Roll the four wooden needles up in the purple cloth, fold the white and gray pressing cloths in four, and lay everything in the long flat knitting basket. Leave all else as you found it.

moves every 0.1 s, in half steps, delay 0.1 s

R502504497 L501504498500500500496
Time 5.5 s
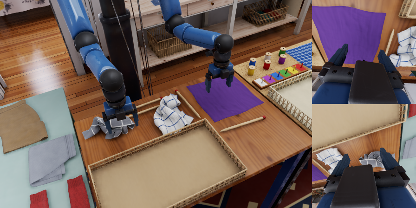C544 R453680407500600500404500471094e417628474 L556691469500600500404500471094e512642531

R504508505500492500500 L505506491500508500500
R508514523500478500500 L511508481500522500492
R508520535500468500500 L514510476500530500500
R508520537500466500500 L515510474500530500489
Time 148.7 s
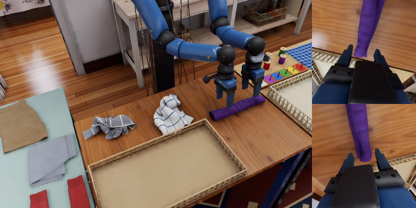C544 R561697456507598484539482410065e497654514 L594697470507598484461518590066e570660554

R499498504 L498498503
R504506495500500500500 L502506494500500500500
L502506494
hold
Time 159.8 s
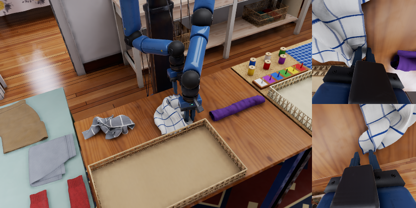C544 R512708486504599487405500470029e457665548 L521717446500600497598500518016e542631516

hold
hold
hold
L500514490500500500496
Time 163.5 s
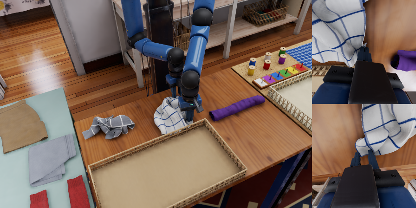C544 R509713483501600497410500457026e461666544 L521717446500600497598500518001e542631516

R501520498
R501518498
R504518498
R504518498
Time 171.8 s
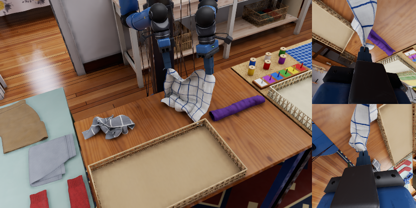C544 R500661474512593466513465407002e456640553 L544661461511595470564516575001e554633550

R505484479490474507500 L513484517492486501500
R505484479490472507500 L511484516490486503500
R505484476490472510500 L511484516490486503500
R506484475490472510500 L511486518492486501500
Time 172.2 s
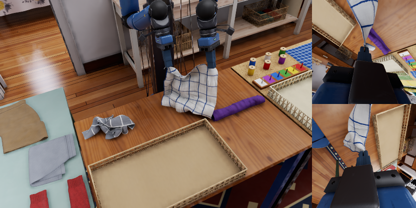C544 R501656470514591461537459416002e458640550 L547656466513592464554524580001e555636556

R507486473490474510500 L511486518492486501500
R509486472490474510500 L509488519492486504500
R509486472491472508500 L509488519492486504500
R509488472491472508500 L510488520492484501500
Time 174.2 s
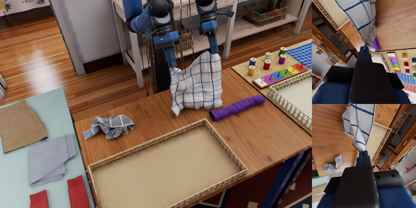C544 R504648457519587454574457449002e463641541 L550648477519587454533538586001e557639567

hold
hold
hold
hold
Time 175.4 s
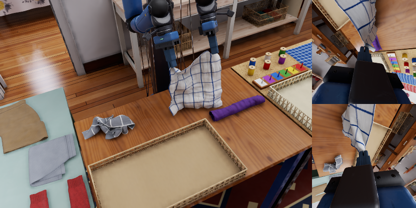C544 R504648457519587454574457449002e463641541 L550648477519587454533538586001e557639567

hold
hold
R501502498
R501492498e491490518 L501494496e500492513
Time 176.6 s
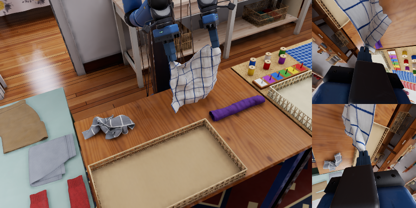C544 R504641457519587454574457449002e463633541 L551641477519587454533538586001e557631567

hold
hold
hold
hold
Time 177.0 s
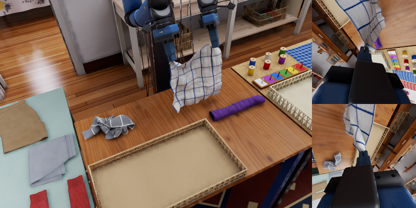C544 R504641457519587454574457449002e463633541 L550641477519587454533538586001e557631567

hold
hold
hold
hold
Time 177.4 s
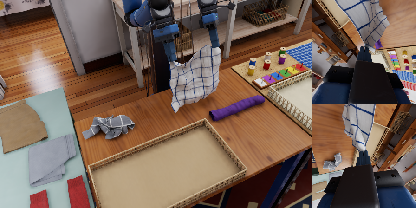C544 R504641457519587454574457449002e463633541 L551641477519587454533538586001e557631567

hold
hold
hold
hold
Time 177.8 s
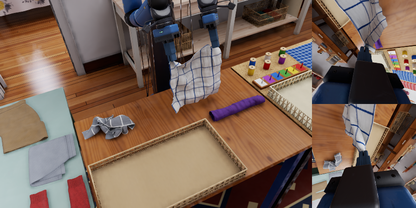C544 R504641457519587454574457449002e463633541 L551641477519587454533538586001e557631567

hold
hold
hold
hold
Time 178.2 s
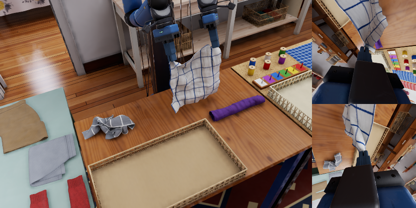C544 R504641457519587454574457449002e463633541 L551641477519587454533538586001e557631567

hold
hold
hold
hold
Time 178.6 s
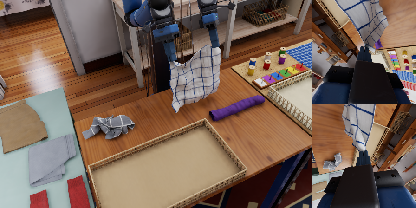C544 R504641457519587454574457449002e463633541 L551641477519587454533538586001e557631567

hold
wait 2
R470504517504498501500 L471506519503498502500
R437508538509498504500 L443508540506498505500
R428510544511498506500 L435510547508498503500
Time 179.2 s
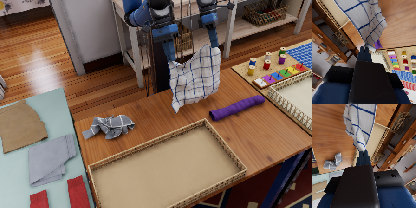C544 R500641460519588456575458448002e461633545 L546641480519588456532537587001e556632569

R433512540509498504500 L438512544508498503500
R441514533510498507500 L444514536506498505500
R447516528510498507500 L450516530508498506500
R455518524511498506500 L458518526508498506500
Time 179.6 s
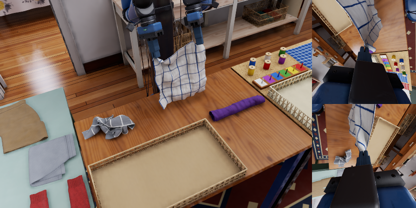C544 R485643469516591463577465447002e460632553 L533643490517590460530534589001e554632571

R459520522511498506500 L462520521508498506500
R463520517511498506500 L466520519509496504500
R466522515511498506500 L470520517509496504500
R473522513511498506500 L475522514506498505500
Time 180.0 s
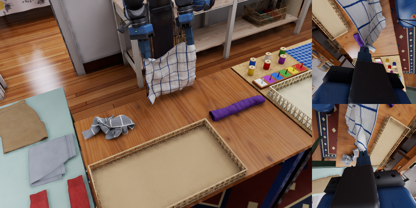C544 R476646474513595471579472446002e461632557 L524647495515593467527529592001e553632571

R480522510510498507500 L481522509506498505500
R486522505508498506500 L488522506509498504500
R493524502509498504500 L493524502509498504500
R498528496509500504500 L498526496506498505500
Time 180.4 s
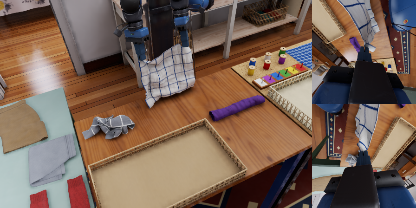C544 R471651476510597477581479445002e461632557 L520651498512595472524524594001e553632571

R502530491508500503500 L502530491505500504500
R504532488508500503500 L504532488506500502500
R508532486505500504500 L507532483506500502500
R510530480503500502500 L508530479
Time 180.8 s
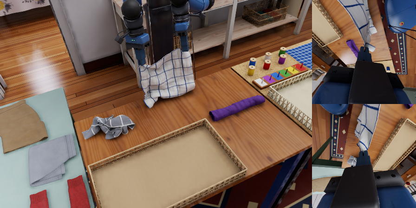C544 R472657475508598483581484444002e461632554 L521657496510597477523520595001e553632571

R511528476 L511528476502500501500
R511526471 L511526471
R514526468 L513526470
R515526466 L514526468
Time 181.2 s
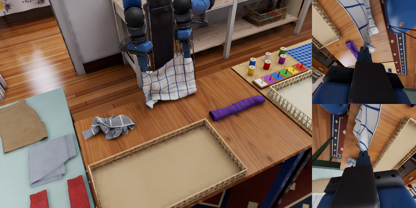C544 R474662470507599484581485444002e461633549 L523663491509597478523520595001e553631568

R514526468 L514524468
R514526468 L514524468498500499500
R514526468498500499500 L514526468
R513526470 L514528468498500499500
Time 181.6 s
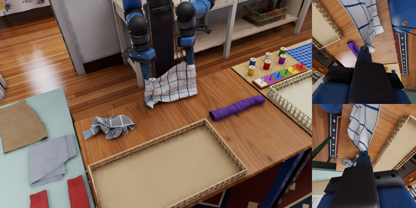C544 R477668462507598484581485444002e462633544 L526668484510597477523520595001e553631565

R513526470497500500500 L513526470
R514526468496500499500 L513526470497500500500
R514528468 L514528468496500499500
R514528468498500499500 L514528468
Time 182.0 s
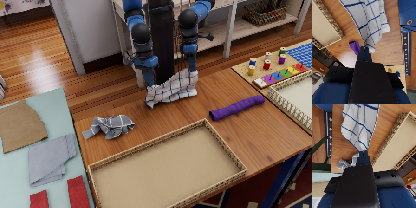C544 R480673457508598482581483444002e463633540 L529673478510597476523521595001e553630562

R514528468498500499500 L512528467498500499500
R514530468497500498500 L513528465497500498500
R515530466494500498500 L515530466494500498500
R515530466492500497500 L514530468494500498500
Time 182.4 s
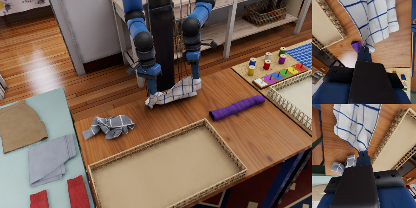C544 R483679450509598480581481444002e464633536 L532679471512596474524523594001e552629559

R514532468494500498500 L514530468492500497500
R514532468494500498500 L513532465492500497500
R515530466492500497500 L513534465494500498500
R515532466492500497500 L512532467494500498500
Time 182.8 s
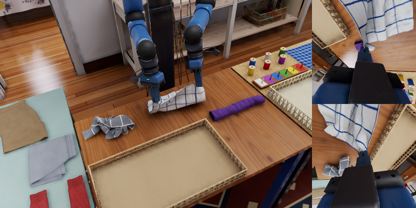C544 R486685443511596475581477445002e465633532 L535685464513594469525528593001e552628555

R514532468494498498500 L514532468492500497500
R514530468492498497500 L514532468492500497500
R514530468492500497500 L514530468491500496500
R513530470492500497500 L513530470489500494500
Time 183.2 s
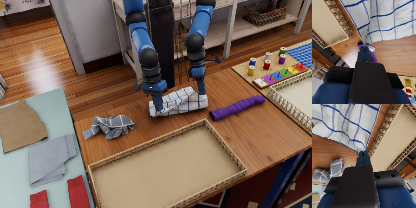C544 R489691436513594470580472447002e466632528 L538691458516592464525532591001e552626551

R513530470491500496500 L513532470489500494500
R513532472491500496500 L511530468490500497500
R514532471492500497500 L510530470490500497500
R513530470492500497500 L511532471489500494500
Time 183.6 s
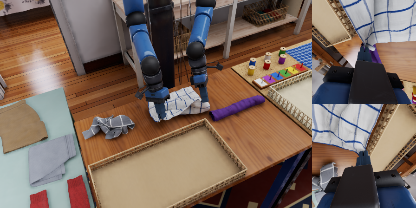C544 R491697430516592464579467449002e466631525 L540697452519588456526538588001e551625548

R510528473492500497500 L510530473491500496500
R507520483494500498500 L506520482494500498500
hold
R501504498
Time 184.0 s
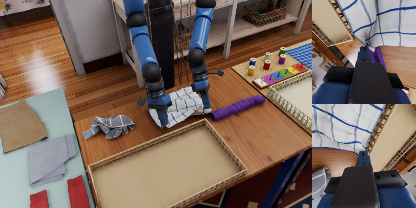C544 R493701426517590460579463451002e467631522 L542701447521585451527543586001e550623545

hold
hold
hold
R499484502504500501500 L498486499506500502500
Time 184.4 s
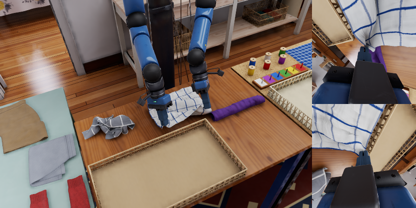C544 R493701426517590460579463451002e467631522 L542701448521585451528543586001e550623545

R496462505510500503500 L498462503511500506500
R497454508512500504500 L496454505514500508500
R498452506511500506500 L497454508515500506500
R498454506512500507500 L498454506514500505500
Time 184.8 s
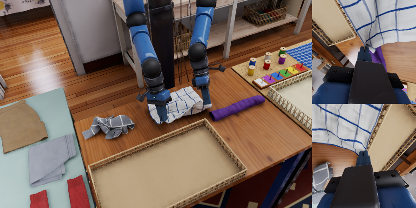C544 R492691428515593467580469448002e467631522 L541691450517590460526536590001e552624546

R498454503511500506500 L498454503514500505500
R499454502509500504500 L497454500514500505500
R500454500508500503500 L498454499510500503500
R500452500506500502500 L498452499508498503500
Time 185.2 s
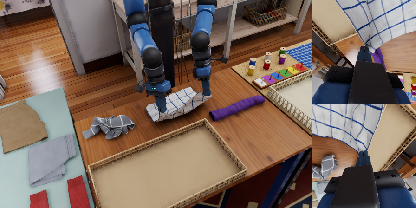C544 R492681429512595473581475446002e468630520 L541681451514593467525529592001e552623545

R499452502506500502500 L500452500509498504500
R499452502508500503500 L500452500509500504500
R501454498 L498454499508500503500
R501454496503500502500 L500454497506500502500
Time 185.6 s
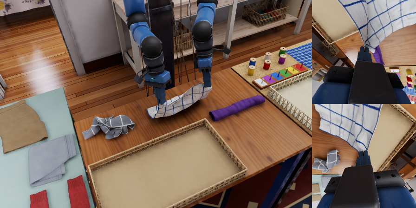C544 R491669430510597477581478445002e469629516 L540669452511596473524524594001e552622542

R501454496 L501454496
R502456497 L501456496
R502456497 L501456496
R501456496 L502454494
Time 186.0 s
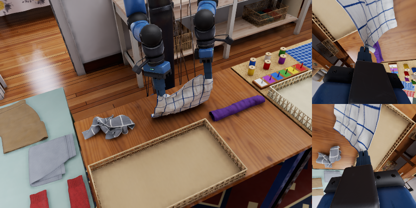C544 R491658430509597477581479445002e470628513 L540658452511596475524522595001e552620539

R502458494 L502458494
R502476494 L501478496
hold
hold
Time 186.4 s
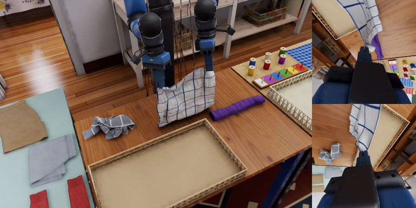C544 R491650430510597478581479445002e470627511 L541650451511596475524522595001e551619538

hold
hold
hold
L499502494
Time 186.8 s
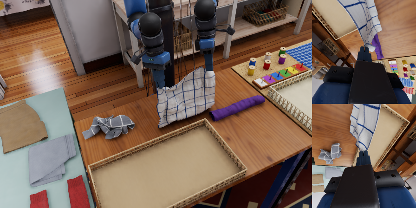C544 R491650430510597478581479445002e470627511 L541650451511596475524522595001e551619538

R502504494
hold
hold
hold
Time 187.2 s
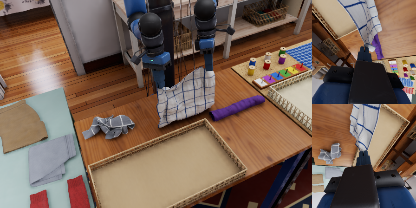C544 R491650429510597478581479445002e470627510 L540650451511596475524522595001e551619537

hold
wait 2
R502492497497500498500 L501492496498500499500
R502478497494500495500 L501478496495500496500
R501474496492500497500 L501472496494500498500
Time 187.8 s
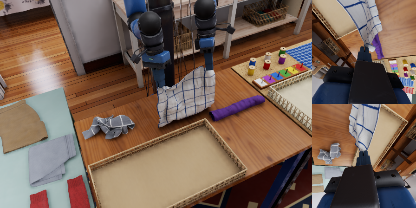C544 R492647429511596475581476446002e470627511 L540647451512595473524524594001e551619537

R501474496492500497500 L502474497494500498500
R502474497492500497500 L504474495495500496500
R502476497492500497500 L502476494497500498500
R501488496 L499486494
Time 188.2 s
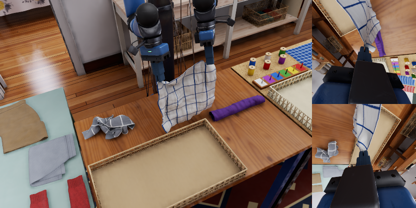C544 R492641429514594469580471447002e470628511 L541641451513594469524527593001e551619537

R501500496
hold
hold
L502504497
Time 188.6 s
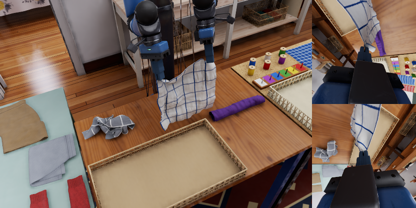C544 R492640429514594469580471447002e470628511 L540640451513594469524527593001e550619537

hold
hold
hold
hold
